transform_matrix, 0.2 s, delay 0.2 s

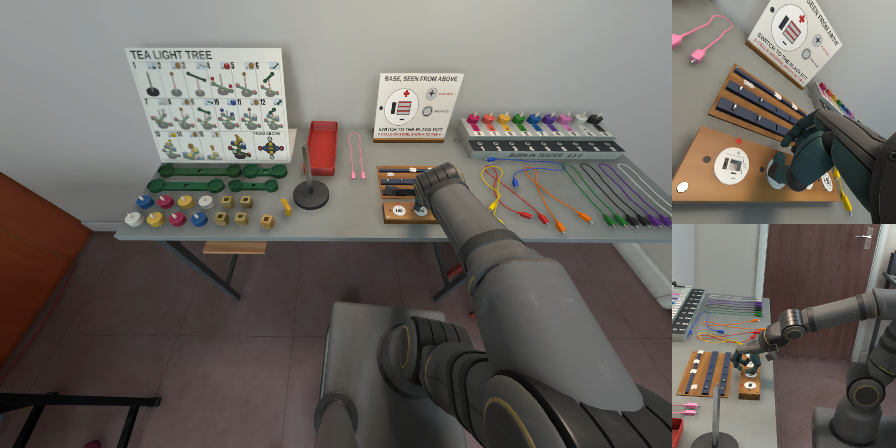R 402 -14 30, 8 -3 -100, 92 -38 9, 3, tips 15 28 90, 15 51 91, 6 36 62. Base. Camera 10 165 478, 56 5 -83, 9 -100 0
matrix: 0.384 0.919 0.083 0.402 0.923 -0.383 -0.031 -0.014 0.004 0.088 -0.996 0.030; gripper: 0.003; thumb: 0.015 0.028 0.090; index: 0.015 0.051 0.091; middle: 0.006 0.036 0.062
base: 0.000 0.000 0.000

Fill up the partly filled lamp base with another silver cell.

matrix: 0.842 0.538 0.044 0.423 0.540 -0.840 -0.050 0.002 0.010 0.066 -0.998 0.027
